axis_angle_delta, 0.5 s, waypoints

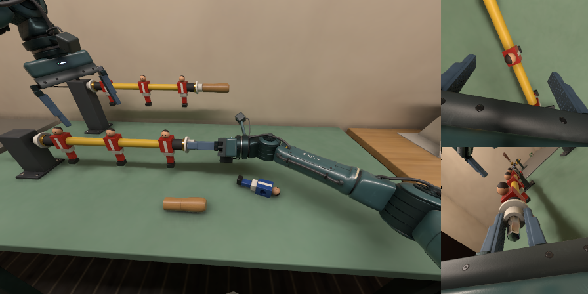R 516 109 114, -1 100 0, 87 1 -50, 28. L 500 350 219, 5 -21 -98, -80 58 -17, 110. Base. Head 4 33. Camera 118 6 372, 83 5 -55, 7 -100 0

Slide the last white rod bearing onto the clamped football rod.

right position: -0.1 1.7 0.0; rotation: -0.15 0.01 -0.99 0.6; gripper: 4.8
left position: 0.0 0.0 0.0
base: 0.0 0.0 0.0
head: 0.0 -0.1
